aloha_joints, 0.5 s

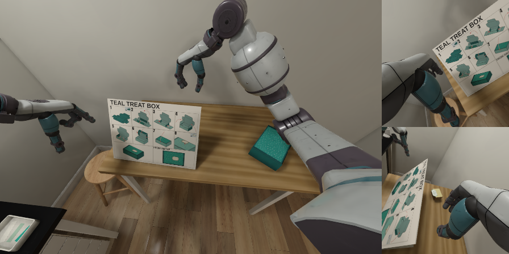R joints 76 45 -20 119 69 -100 12, 660 -230 321, -1 0 -100, 82 57 -1, 50, tips 21 23 153, 30 93 154, 6 93 154. L joints 89 63 -54 121 74 -71 18, 659 223 235, 0 0 -100, -81 58 0, 86, tips 21 14 152, 22 -129 153, 8 -54 93. Torso joints 447. Base. Head -24 46. Camera 206 -33 584, 64 -28 -72, -40 -91 0
[1.554, 1.106, -0.934, 2.112, 1.300, -1.233, 0.312, 0.72, 0.021, 0.014, 0.152, 0.022, -0.129, 0.153, 0.008, -0.054, 0.093, 1.333, 0.777, -0.343, 2.072, 1.209, -1.752, 0.215, 0.42, 0.021, 0.023, 0.153, 0.030, 0.093, 0.154, 0.006, 0.093, 0.154, 0.447, 0.000, 0.000, 0.000, -0.417, 0.803]

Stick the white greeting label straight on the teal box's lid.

[1.544, 1.081, -0.929, 2.045, 1.328, -1.192, 0.216, 0.58, 0.021, 0.000, 0.153, 0.022, -0.121, 0.155, 0.008, -0.054, 0.093, 1.334, 0.776, -0.344, 2.071, 1.208, -1.752, 0.215, 0.55, 0.021, 0.014, 0.153, 0.030, 0.102, 0.154, 0.006, 0.103, 0.154, 0.447, 0.000, 0.000, 0.000, -0.417, 0.803]
